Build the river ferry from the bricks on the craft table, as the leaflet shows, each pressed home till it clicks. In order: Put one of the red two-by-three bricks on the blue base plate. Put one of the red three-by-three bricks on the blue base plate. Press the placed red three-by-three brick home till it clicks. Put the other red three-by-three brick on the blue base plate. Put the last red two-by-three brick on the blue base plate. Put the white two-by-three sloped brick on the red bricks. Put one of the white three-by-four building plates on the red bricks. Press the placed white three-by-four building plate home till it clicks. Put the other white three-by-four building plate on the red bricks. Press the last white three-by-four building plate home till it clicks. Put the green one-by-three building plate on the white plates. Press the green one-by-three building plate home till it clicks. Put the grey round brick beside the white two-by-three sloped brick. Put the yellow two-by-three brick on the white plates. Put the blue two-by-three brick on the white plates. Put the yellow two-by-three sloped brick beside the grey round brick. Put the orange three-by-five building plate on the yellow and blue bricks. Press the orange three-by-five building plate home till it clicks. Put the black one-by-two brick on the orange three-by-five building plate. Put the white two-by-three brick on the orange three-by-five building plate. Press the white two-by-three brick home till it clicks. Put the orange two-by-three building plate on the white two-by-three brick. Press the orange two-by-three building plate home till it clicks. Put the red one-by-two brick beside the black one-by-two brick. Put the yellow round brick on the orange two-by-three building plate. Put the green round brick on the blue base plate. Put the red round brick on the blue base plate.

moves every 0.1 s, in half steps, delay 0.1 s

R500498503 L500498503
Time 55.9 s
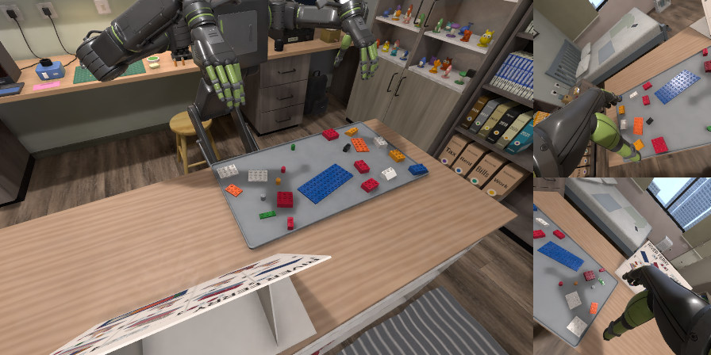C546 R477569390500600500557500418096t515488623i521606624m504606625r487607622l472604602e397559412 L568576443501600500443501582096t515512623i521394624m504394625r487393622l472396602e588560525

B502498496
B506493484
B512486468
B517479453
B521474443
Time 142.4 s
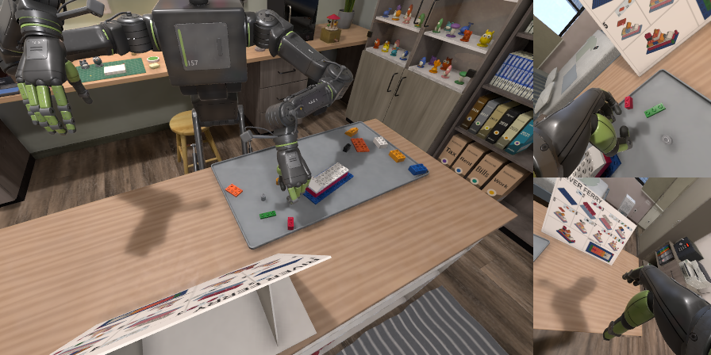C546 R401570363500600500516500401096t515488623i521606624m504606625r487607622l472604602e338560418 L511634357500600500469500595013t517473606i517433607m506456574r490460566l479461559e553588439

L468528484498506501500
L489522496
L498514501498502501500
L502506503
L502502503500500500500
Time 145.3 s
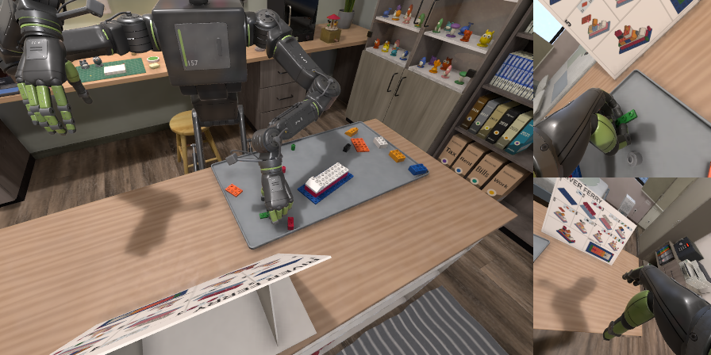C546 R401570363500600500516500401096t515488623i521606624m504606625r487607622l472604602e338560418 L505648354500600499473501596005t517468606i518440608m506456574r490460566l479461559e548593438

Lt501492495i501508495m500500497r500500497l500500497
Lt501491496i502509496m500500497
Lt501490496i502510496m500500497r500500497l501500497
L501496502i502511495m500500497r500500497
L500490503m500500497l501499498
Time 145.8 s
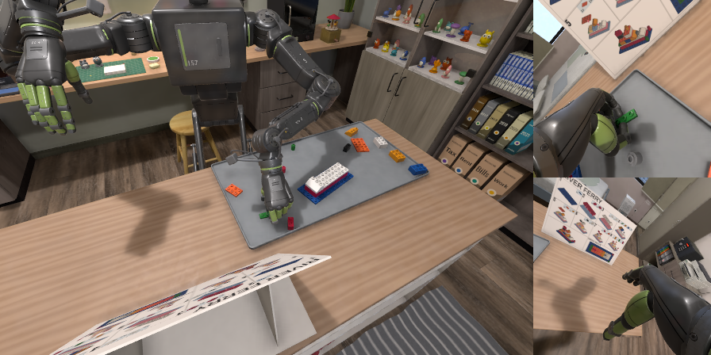C546 R401570364500600500516500401096t515488623i521606624m504606625r487607622l472604602e338560418 L505648354500600499473501596004t518467606i519441608m506456569r491460561l479461555e548593438

L501480502t501489495m500500497r500500497l500500498
L506462505500502500500
L514448512500506500500m500500497r499499497l500500498
L535442526500518500500
L559442541501530502500
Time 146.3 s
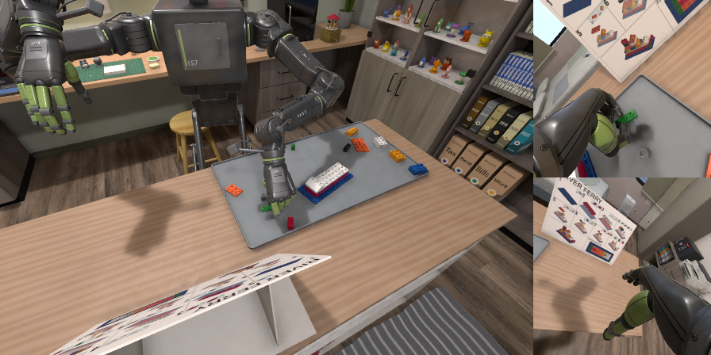C546 R401570363500600500516500401096t515488623i521606624m504606625r487607622l472604602e338560418 L509637356500600499480501598004t518467607i518441608m507456565r490459558l479461552e554589441

L578454553500542503500t500489494m500499498r500499499l500499499e580458575
L590468562500548503500e580458592
L597482564501550504500e568464596
L597492564502552503500r500499499l500499499e553468590
L597494564501552502500
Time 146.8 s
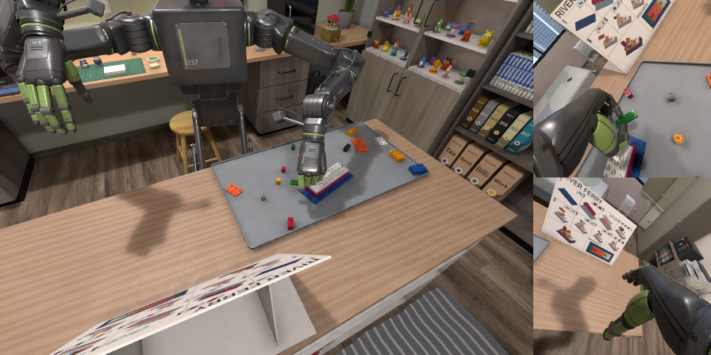C546 R401570364500600500516500401096t515488623i521606624m504606625r487607622l472604602e338559418 L532630372498600500523500597004t518467606i518441608m507455563r490458557l478459551e573578464

L595496566501552502500
L595498566501552504500
L594500564502552503500
L591504564501552502500
L584508561501550502500
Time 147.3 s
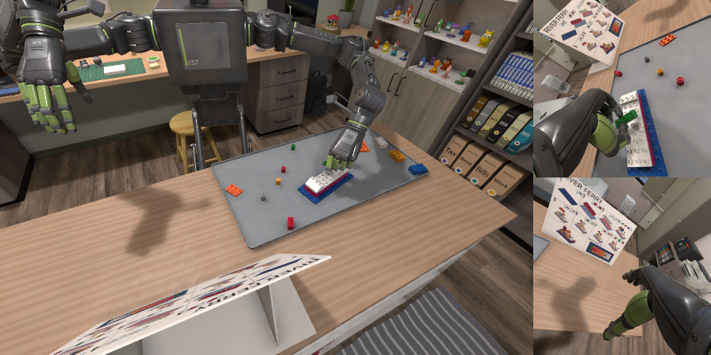C546 R401569364500600500516500401096t515488623i521606624m504606625r487607622l472604602e338560418 L559631390497600502565500576004t518467606i518441608m507455563r490458556l478459551e578574480

L557518542501536502500
L530526523500520500500
L509522508
L501514504502502499500
L497506502
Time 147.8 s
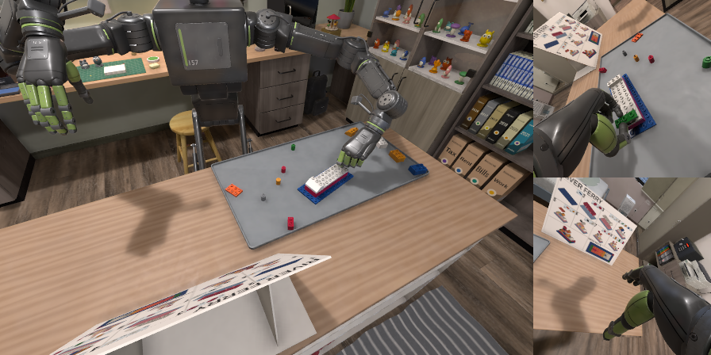C546 R401570363500600500516500401096t515488623i521606624m504606625r487607622l472604602e338560418 L568636396497600503578500563004t518467606i518441608m507455563r490458556l478459551e578576480

L498502501
hold
hold
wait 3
L496496501
hold
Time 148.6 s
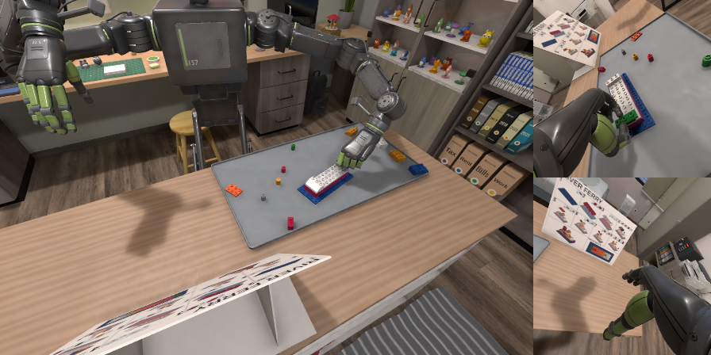C546 R401569364500600500516500401096t515488623i521606624m504606625r487607622l472604602e338560418 L567637396497600504578500563004t518467606i518441608m507455563r490458556l478459551e578576479

hold
L497498502
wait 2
L498498501
L497500500502500499500
L497506500
L497508500
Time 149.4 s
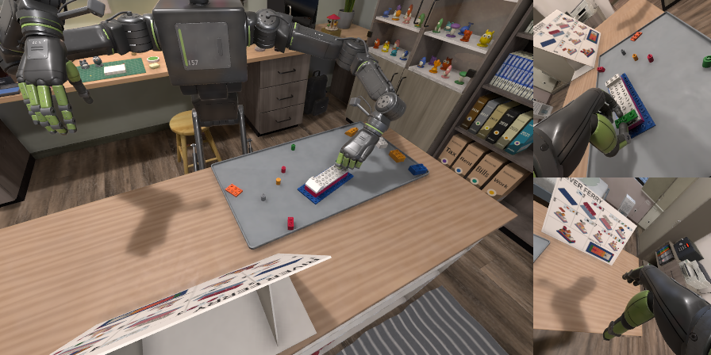C546 R401569364500600500516500401096t515488623i521606624m504606625r487607622l472604602e338560418 L567637396498600504578499563004t518467606i518441608m507455563r490458556l478459551e578577479

L498506501
L500504503
L500502503
L498502501
hold
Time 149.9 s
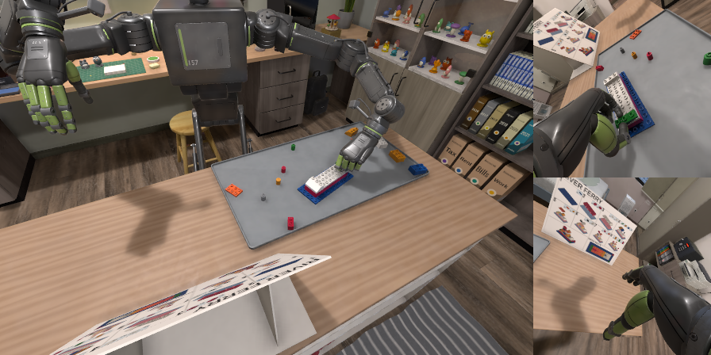C546 R401569364500600500516500401096t515488623i521606624m504606625r487607622l472604602e338560418 L567639396498600504578499563004t518467606i518441608m507455563r490458556l478459551e578577479

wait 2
L498498501t500495497i501506497
Lt499500500i500501500
L497496502t500503501i500498500
Lt500504500i500496500
L498498501
Lt500501500m500500501r500500501l500500501
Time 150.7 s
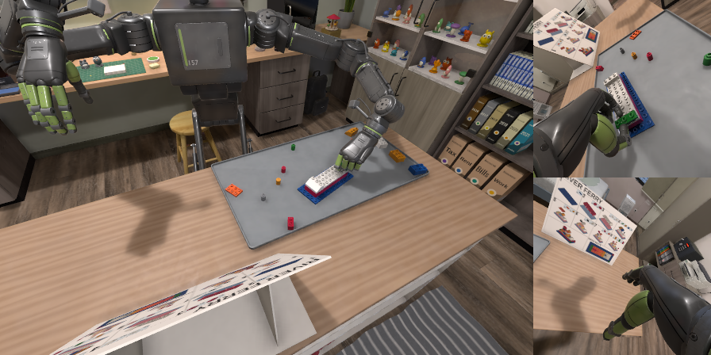C546 R401570364500600500516500401096t515488623i521606624m504606625r487607622l472604602e338560418 L567639396498600504578499563010t517471607i518438608m507455563r490458556l478459551e578577479

L498492501t500499500m500501505r500500503l500501503
L498484501m500502507r500501504
L500480503m500501507r500503504l501502505
L497482502m500500506r500502505l501500503
L484488499496500498500r500501505l500500503
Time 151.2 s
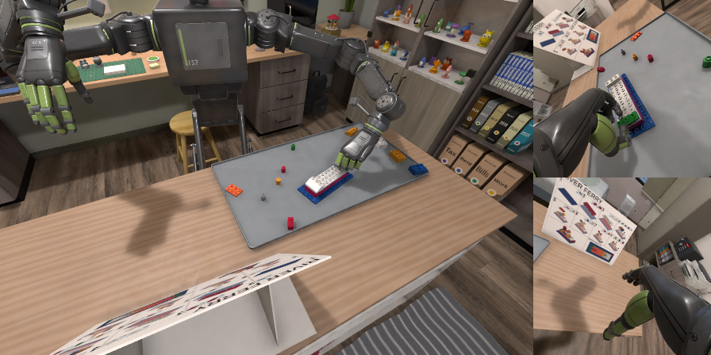C546 R401569364500600500516500401096t515488623i521606624m504606625r487607622l472604602e338560418 L567636396498600505578499563008t517470607i518437608m507457571r490460561l479461556e578576479

L475492497492500496500l500500503
L476496498492500496500m500500501l500500502
L486500501r500500502
L493506500497500500500l501500501
L496508501
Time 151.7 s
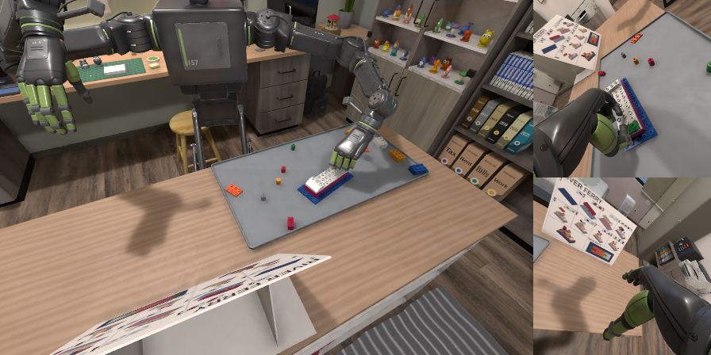C546 R401569364500600500516500401096t515488623i521606624m504606625r487607622l472604602e338560418 L562636395500600500578500563008t517470607i518437608m507457574r490460566l478460559e578576481

L498510501
L500512503
L501514504
L500514503
L500514503
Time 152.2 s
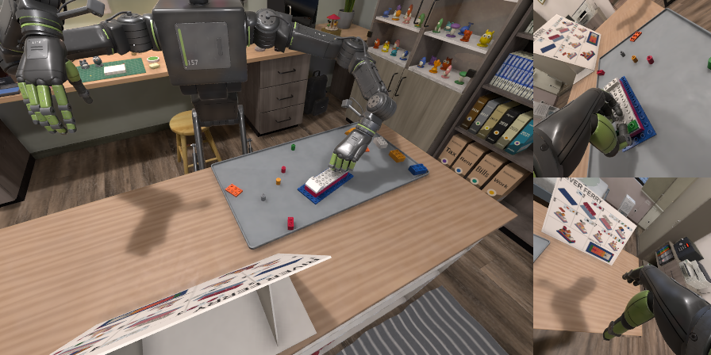C546 R401569364500600500516500401096t515488623i521606624m504606625r487607622l472604602e338560418 L563638395500600499577501563007t517468605i518437608m507457574r490460566l479460559e578577481

Lt500502502
Lt500502503
Lt500503504
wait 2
L500494503t500504504
L496476501t500508505i499496500e503486500
L477464493500492500500t500508504
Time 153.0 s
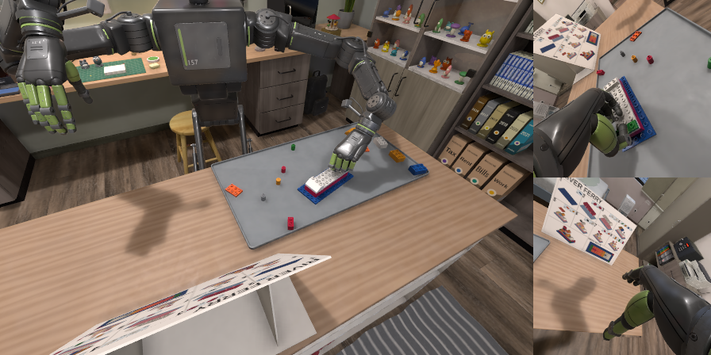C546 R401570364500600500516500401096t515488623i521606624m504606625r487607622l472604602e338560418 L562637395500600499578500563009t517471608i518437608m507457574r490460566l479460559e578575481

L455462484500484500500t500502499
L428476475500478500500t500498497
L408488465500472500500
L398496459500468500500
L397496458498466501500
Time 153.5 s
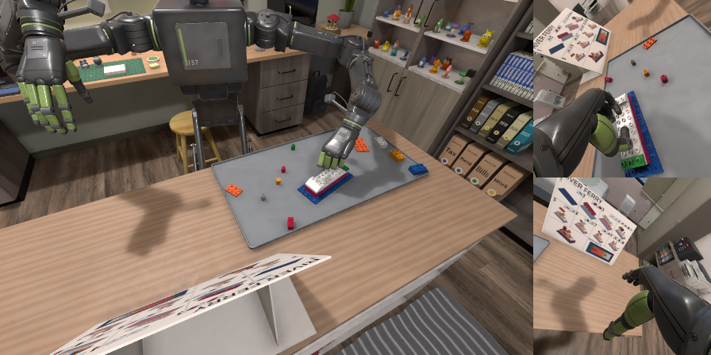C546 R401569364500600500516500401096t515488623i521606624m504606625r487607622l472604602e338560418 L545631388501600500564500577014t517474607i517433608m507457574r490460566l479460559e578576477

L397498458498466501500
L398498459500466500500e476516435
L398498459500466500500e468520429
L397500460498466501500e458526422
L400512461498466501500e448534422
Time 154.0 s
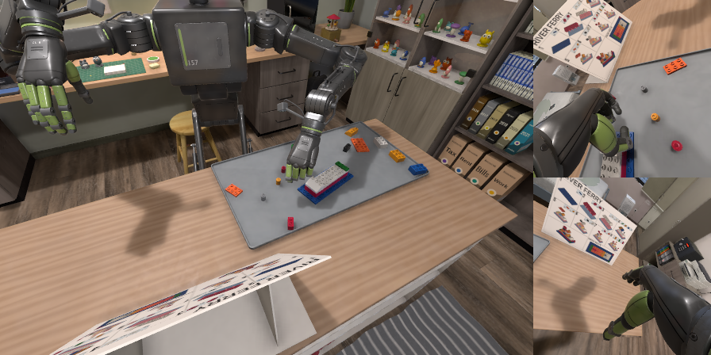C546 R401569364500600500516500401096t515488623i521606624m504606625r487607622l472604602e338560418 L517631376500600500538500593014t517473607i517433608m507457574r490460566l479460559e570581459

L409524464500468500500e443534425
L439532476500478500500e454532450
L469530489499488498500
L488522497
L496514501
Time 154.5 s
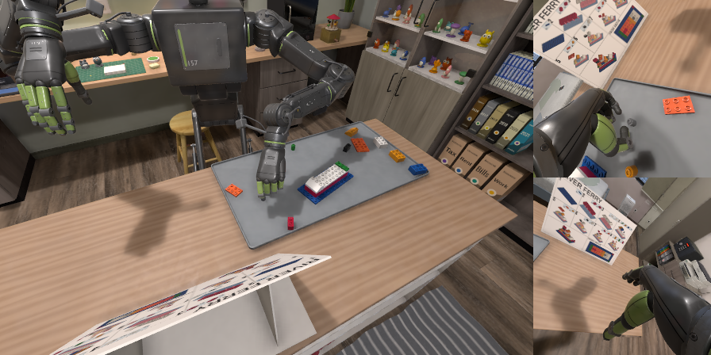C546 R401570363500600500516500401096t515488623i521606624m504606625r487607622l472604602e338560418 L500638369501600500518500598014t517473607i517433608m507457574r490460566l479460559e560588447

L501508502
hold
L501500502
hold
hold
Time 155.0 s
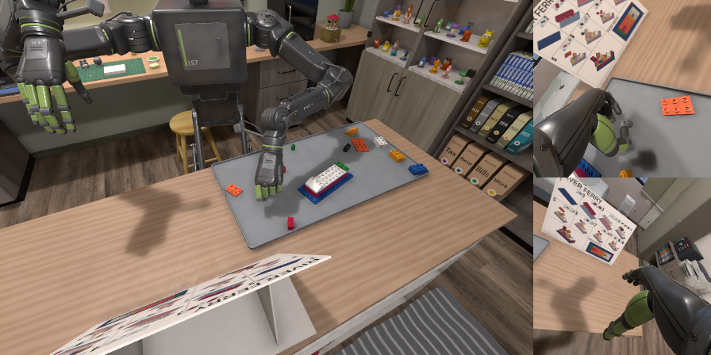C546 R401570363500600500516500401096t515488623i521606624m504606625r487607622l472604602e338560418 L500640369501600500518500598014t517473607i517433608m507457574r490460566l479460559e559589447

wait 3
L502498503
hold
hold
L501498502
hold
hold
L501506502
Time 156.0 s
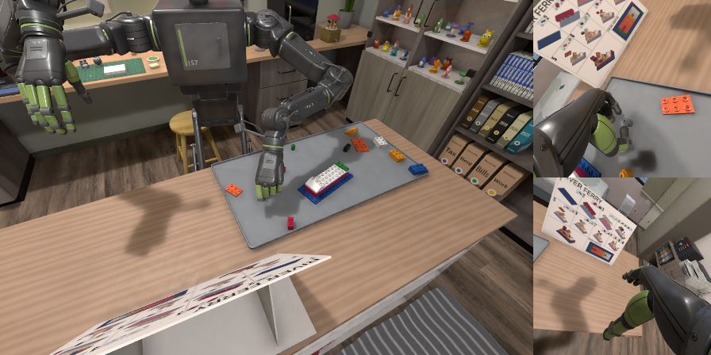C546 R401570363500600500516500401096t515488623i521606624m504606625r487607622l472604602e338560418 L500640369500600500518500598014t517473607i517433608m507457574r490460566l479460559e560589447

L501514502
L501520502
L500518503
L500514503
L500508500t500495500i501505500
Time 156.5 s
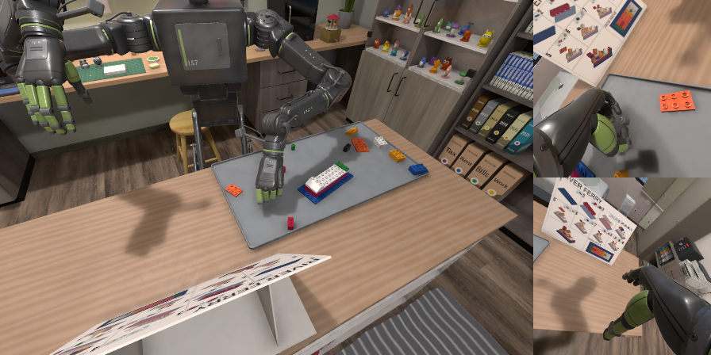C546 R401570363500600500516500401096t515488623i521606624m504606625r487607622l472604602e338560418 L500645369500600500518500598014t517473607i517433608m507457574r490460566l479460559e559591448

hold
L500500503i500505500
Li500505500
Lt500499500i500505500
L501498502t500498500i501505500
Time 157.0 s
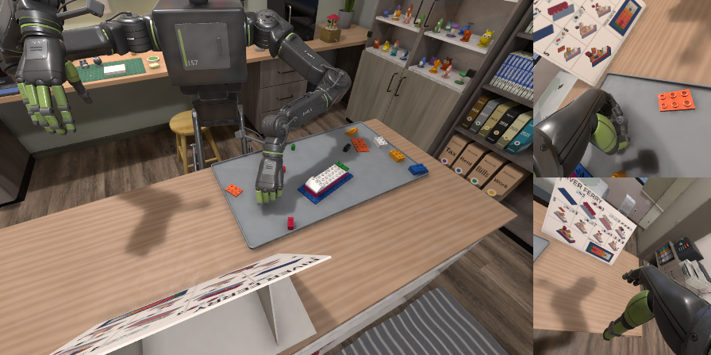C546 R401570364500600500516500401096t515488623i521606624m504606625r487607622l472604602e338560418 L500646369501600499518500598005t517469607i518440608m507457574r490460566l479460559e559592448

Lt500501499i500501499
Lt501498498i501503497m500500499r500499498l500500499
Lt501495497i501506496m500500497r500500497l500500497
Lt501494497
L501490502t500494498i501507497m500500497r500500497
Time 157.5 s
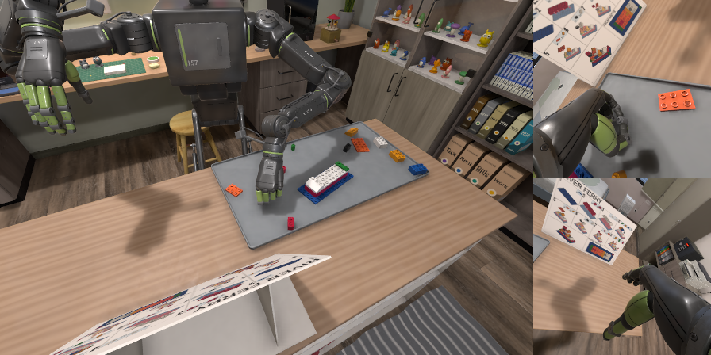C546 R401570364500600500516500401096t515488623i521606624m504606625r487607622l472604602e338560418 L500646369501600500518500598004t518467606i518441608m507457571r490460564l479460557e559592448

L501480502500498500500m500500497r500500497l501499498
L504462502m500500497r500500497l501499498
L511446504500494500500m500500497r500500497l500500498
L534436512500480500500m500500497r500500497l500500498
L562434518498468501500e531466524
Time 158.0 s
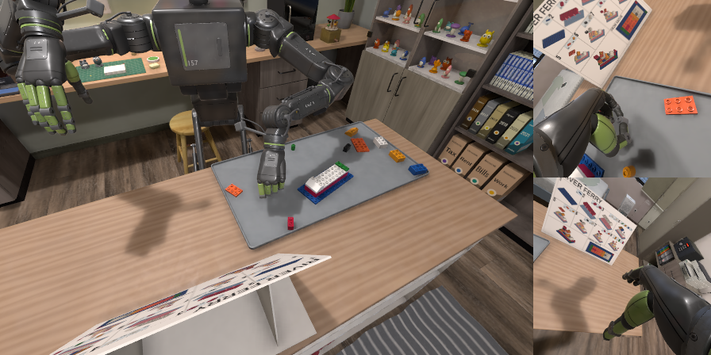C546 R401570363500600500516500401096t515488623i521606624m504606625r487607622l472604602e338560418 L504635369501600500510500599003t518467606i518441608m507457567r491460560l479460554e561587449

L585450523498456501500m500500497r500499498l500499498e534472535
L602470528497444500500e533482543
L609488530497440500500e531490547
L609496530497440500500m500499499r499499499l500499499e526492543
L607506532499440498500e521492537
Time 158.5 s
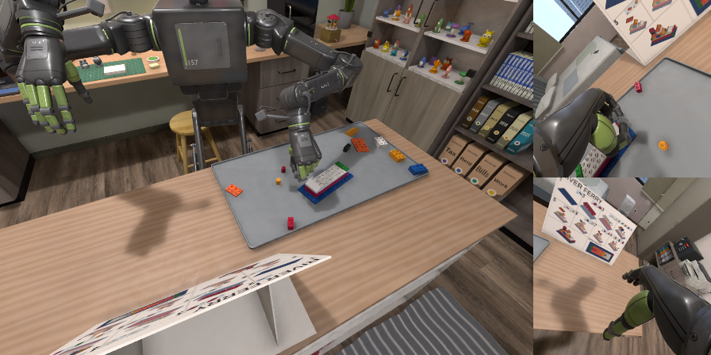C546 R401570364500600500516500401096t515488623i521606624m504606625r487607622l472604602e338560418 L530628376500600497461503592003t518467606i518441608m507456564r490459557l478459552e570582461

L599514528499446498500
L565526519499466498500i502508496m500499499r500499499
L529534508500484497500
L507526502
L498516501
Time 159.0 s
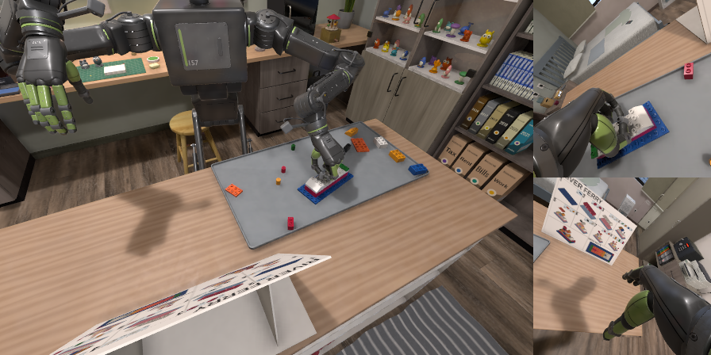C546 R401570364500600500516500401096t515488623i521606624m504606625r487607622l472604602e338560418 L546635380502600497437504577004t518467606i519441608m507455563r490458556l478458551e572583466

L498506501500500500500
L500502503
L500500503
hold
hold
hold
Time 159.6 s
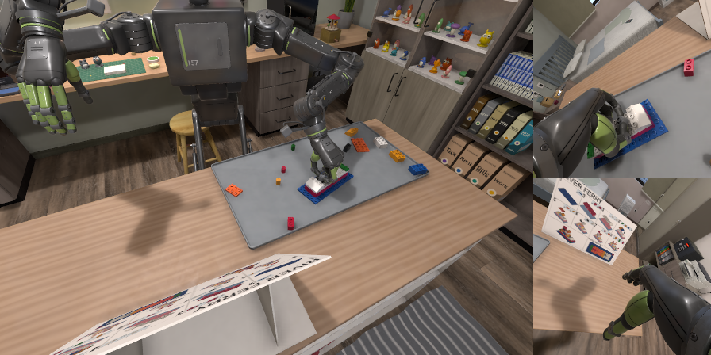C546 R401570364500600500516500401096t515488623i521606624m504606625r487607622l472604602e338560418 L545636380502600497437504577004t518467606i519441608m507455562r490458556l478458551e572584466

L497498500504500492500
L493498498506500485500
L493498498
L498500501
hold
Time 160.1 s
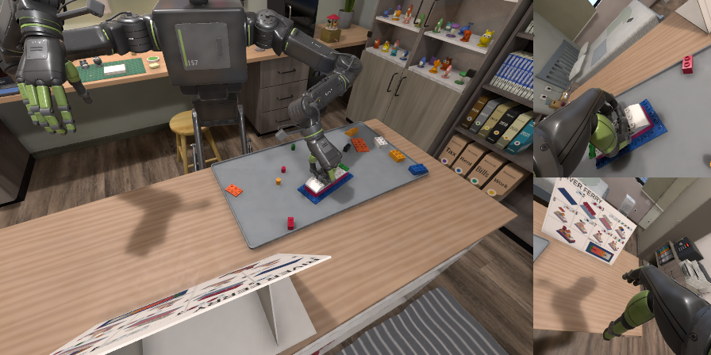C546 R401570363500600500516500401096t515488623i521606624m504606625r487607622l472604602e338560418 L545636380509600500437506578004t518467606i519441608m507455562r490458556l478458551e571585462

L500500503
L498500501
L498502501
L501502502
L501502502
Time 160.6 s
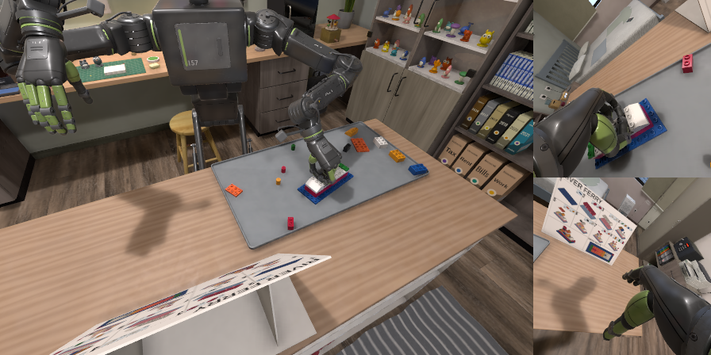C546 R401570364500600500516500401096t515488623i521606624m504606625r487607622l472604602e338560418 L545637380509600500437506578004t518467606i519441608m507455562r490458556l478458551e570585462

hold
hold
hold
L501506502t501491496i501512493m500500501r500499500
L500510503t501487494i502515491
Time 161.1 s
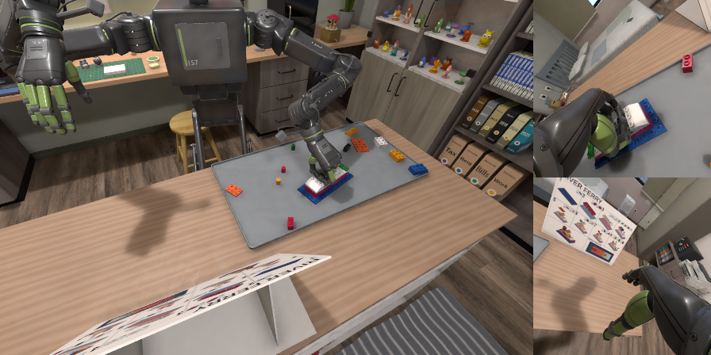C546 R401570364500600500516500401096t515488623i521606624m504606625r487607622l472604602e338560418 L545637380509600500437506578004t518467606i518441608m507455563r490458556l478458551e570585462

L501512502
L501510502
L501510502502500499500m500500499
Lt502486493i503516490
hold
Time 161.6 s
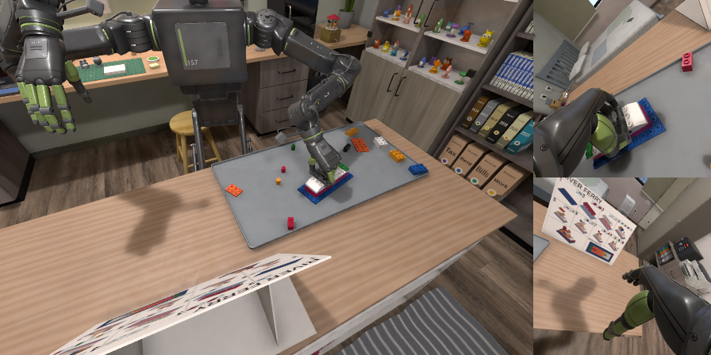C546 R401569364500600500516500401096t515488623i521606624m504606625r487607622l472604602e338560418 L545638380509600500437506577004t518467606i519441608m507455563r490457556l478458551e570586462

hold
L501504502t502489495i503513493
L501498502t501496499i501505498
Lt499501500i499499500
L498498501t499503500i496497500
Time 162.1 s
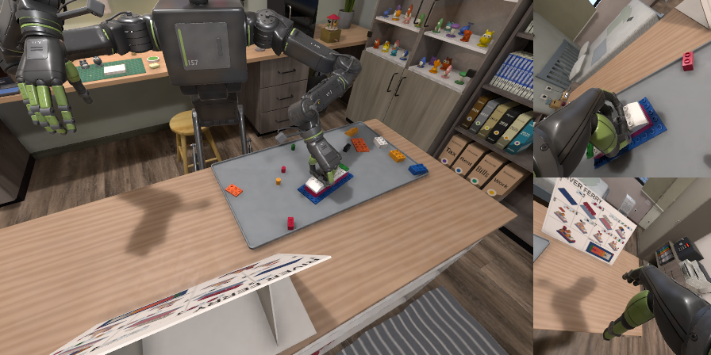C546 R401570363500600500516500401096t515488623i521606624m504606625r487607622l472604602e338560418 L545638380509600500437506578004t518467606i519441608m507455562r490457556l478458551e570586462

Lt500505501i499495500
Li499496500
L500490503t500502500i499496500m500501502r500501501l500501501
L500482503t500500499m500501506r500502504l500500503
L498470501l500501504
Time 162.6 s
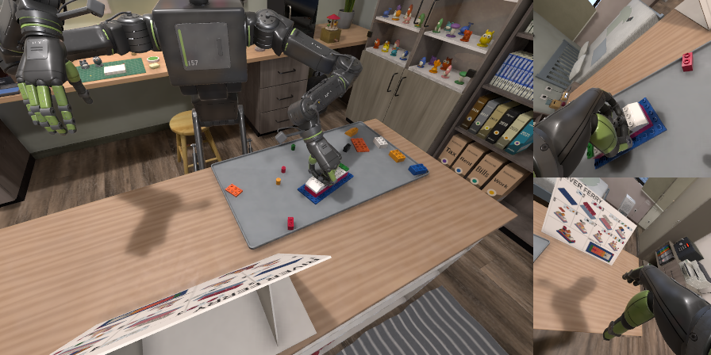C546 R401570364500600500516500401096t515488623i521606624m504606625r487607622l472604602e338560418 L545637380509600500437506578012t517472606i517435608m507456565r490458558l478459552e570585462

L500464500t500499500m500500506r500502504
L500468500m500500506r500501505l501503504
L500478503l501502503
L500488503m500500503r500499503l501501503
Lr500500502
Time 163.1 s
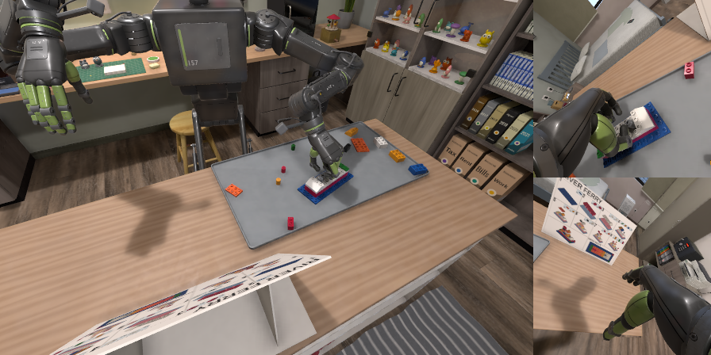C546 R401570364500600500516500401096t515488623i521606624m504606625r487607622l472604602e338560418 L545630380509600500437506578011t518471606i517434608m507456573r490460564l479461558e571583462

Ll500500502
Ll500500501
hold
Lt500503505i500496506m499500505
Lt500514514i500484515m499499521
Lt500526517i503470516m498478542
Lt499534511i504470509m500445544
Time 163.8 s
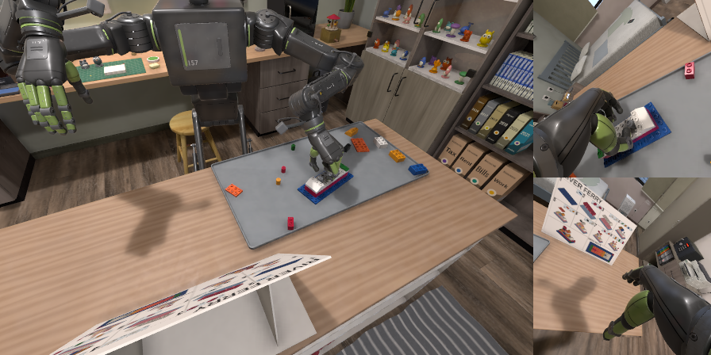C546 R401570364500600500516500401096t515488623i521606624m504606625r487607622l472604602e338560418 L545630380509600500437506578034t518484620i517417623m505454597r490460566l479461560e571583462

Lt500527504i505478501m501446529
Lt498515500i504490499m502464510
Lt498506499i503496499m501482500
hold
Lm500495499
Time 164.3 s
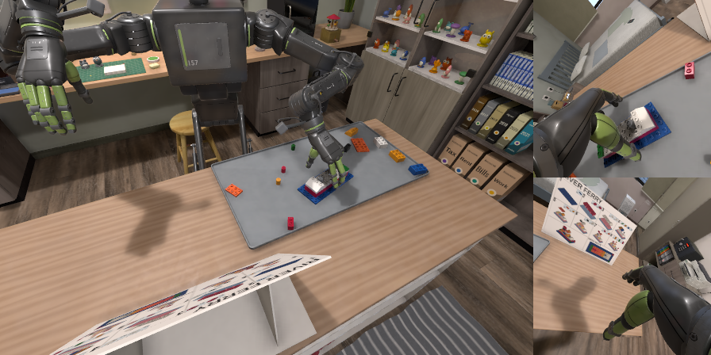C546 R401570364500600500516500401096t515488623i521606624m504606625r487607622l472604602e338560418 L545630380509600500437506578096t515512623i523396625m506395626r490460566l479461560e571583462

L501496502t500495501i500505500m500505499
L506488505t500489501i500511500m500512500
L516480511498502501500t500485501m500512500
L536482521498506501500t500487500i500506498m500513500
L556490530500508503500t500489500i500508499m500512500e527470555
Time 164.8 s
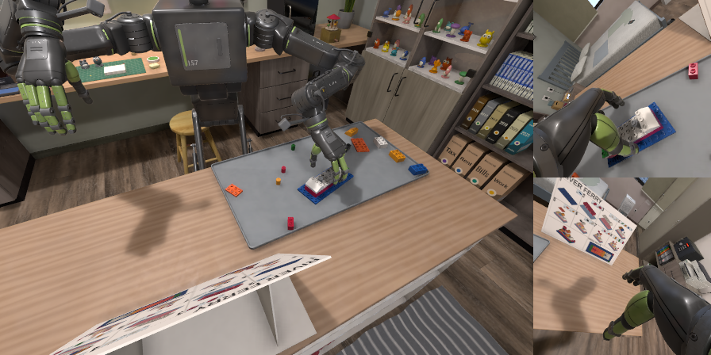C546 R401570363500600500516500401096t515488623i521606624m504606625r487607622l472604602e338560418 L549627382509600499439506579074t515497625i523408625m506408625r490460566l479461560e573581466

L579496541500510503500t500495500i500503500m500504500
L594496547500512503500t500484499i500510500m500508499r500499498l500500498
L600498552501514504500t500496500i500503500m500502500r500499500l501500500
L601498554501514504500t500487499i500508500m500508499r500499498l500500499
L603496552500514503500t500506500i500499500m500499500r500500501l500500501
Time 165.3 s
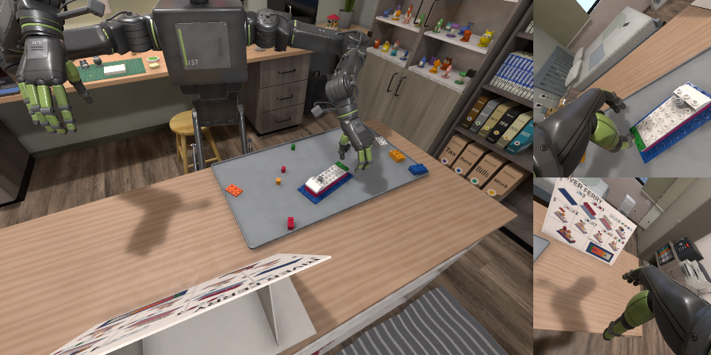C546 R401569364500600500516500401096t515488623i521606624m504606625r487607622l472604602e338559418 L574627395505600499448503585052t515484624i523418625m506418625r490459565l479461559e580570490

L603496552500514503500
L603496552500514503500m500497501
L603496552500514503500
L603498552500514503500
L600500552501514504500
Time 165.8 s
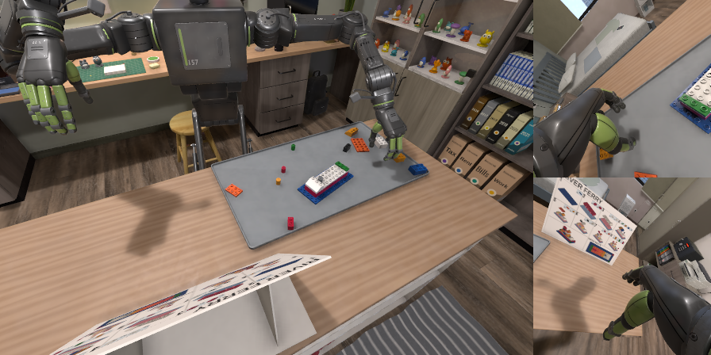C546 R401569364500600500516500401096t515488623i521606624m504606625r487607622l472604602e338559418 L602627409502600499460502592059t515490624i523416625m506416625r490460566l479461559e580561505

L597508552501514504500
L590518549501514502500
L564526534500510500500
L533528517500506500500
L512522509
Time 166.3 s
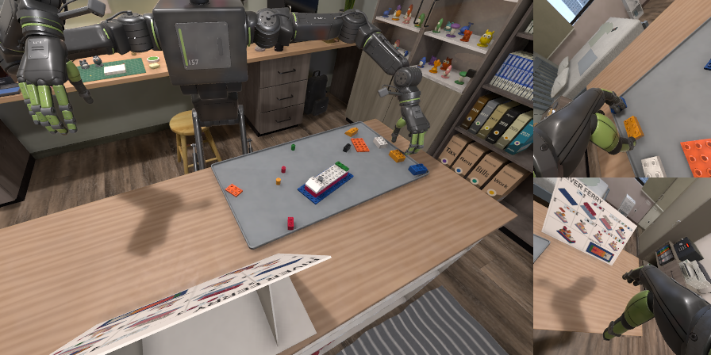C546 R401569364500600500516500401096t515488623i521606624m504606625r487607622l472604602e338559418 L623633419500600499469501595059t515490624i523416625m506416625r490460566l479461559e580561504

L501514504
L497506502
hold
hold
hold
hold
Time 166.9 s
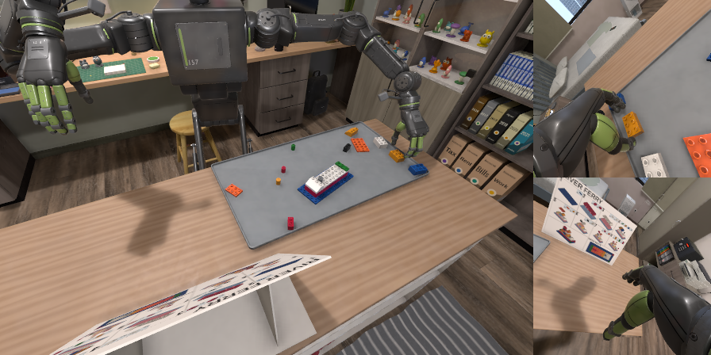C546 R401569364500600500516500401096t515488623i521606624m504606625r487607622l472604602e338559418 L623636419500600500469500595059t515490624i523416625m506417625r490460566l479461559e580562503

hold
L496496501
L496496501
L496496501
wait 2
L497506502
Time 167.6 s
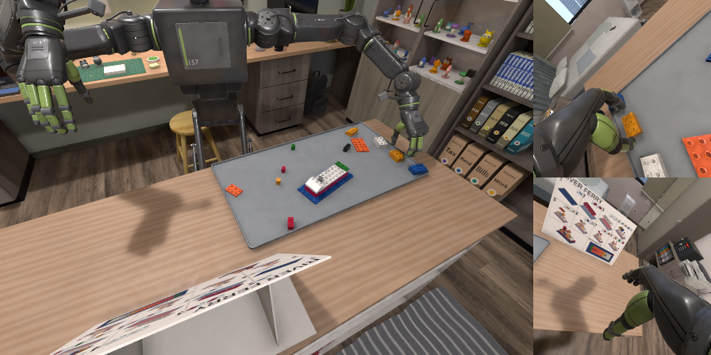C546 R401569364500600500516500401096t515488623i521606624m504606625r487607622l472604602e338559418 L623636419500600500469500595059t515490624i523416625m506416625r490460566l479461559e580562503

L497518502
L496524501
L498524501
L498518501
L497510502t500493500i500506500m500506500
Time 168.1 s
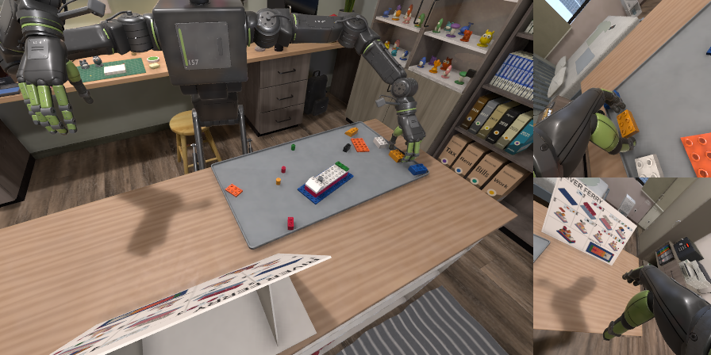C546 R401569364500600500516500401096t515488623i521606624m504606625r487607622l472604602e338559418 L623642419500600500469500595059t515490624i523416625m506416625r490460566l479461559e580564501

L497502502t500487500i500512500m500512500
L498500501t500487500i500512500m500512500
Lt500498500i500501500m500501499
Lt501486497i500504499m500504497r500500499l500500498
Lt502473493i499510498m500510496r500500497l501500497
